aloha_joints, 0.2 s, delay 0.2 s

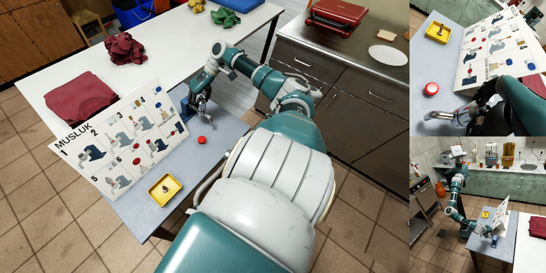R joints -4 65 9 71 100 -82 -85, 400 -516 149, -1 -1 -100, 50 87 -1, 34, tips 13 20 124, 23 70 125, 6 69 125, -10 43 56, -22 42 51. Torso joints 822. Base. Head -57 57. Camera 90 -68 730, 29 -45 -84, -84 -54 0
[-0.065, 1.128, 0.160, 1.238, 1.750, -1.427, -1.487, 0.35, 0.013, 0.020, 0.124, 0.023, 0.070, 0.125, 0.006, 0.069, 0.125, -0.010, 0.043, 0.056, -0.022, 0.042, 0.051, 0.822, 0.000, 0.000, 0.000, -0.999, 0.998]

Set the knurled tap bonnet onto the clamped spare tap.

[-0.493, 1.008, 0.522, 1.630, 1.395, -0.992, -0.561, 0.20, 0.018, 0.036, 0.121, 0.022, 0.065, 0.124, 0.006, 0.066, 0.124, -0.010, 0.043, 0.056, -0.022, 0.042, 0.050, 0.821, 0.000, 0.000, 0.000, -0.999, 0.997]
